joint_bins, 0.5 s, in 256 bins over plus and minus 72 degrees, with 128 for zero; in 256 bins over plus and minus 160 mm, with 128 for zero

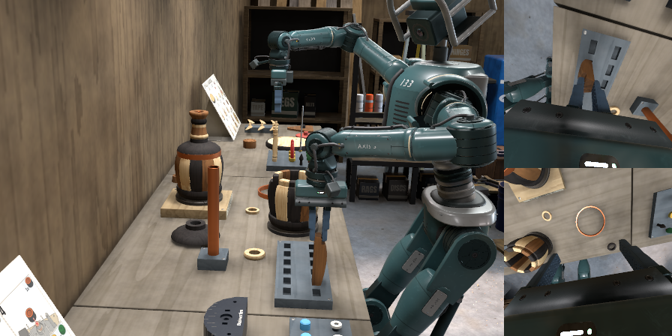R joints 130 47 -122 95 -64 88 -141, 468 -268 309, -1 0 -100, 0 -100 0, 110. L joints 109 88 -117 117 87 -82 -60, 351 411 138, 0 0 -100, 100 1 0, 16. Torso joints 413. Base. Camera 416 1632 634, 7 -96 -27, -100 -8 2

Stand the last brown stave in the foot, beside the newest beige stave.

128 128 128 128 128 128 128 255 137 120 136 131 139 114 124 0 129 128 128 128
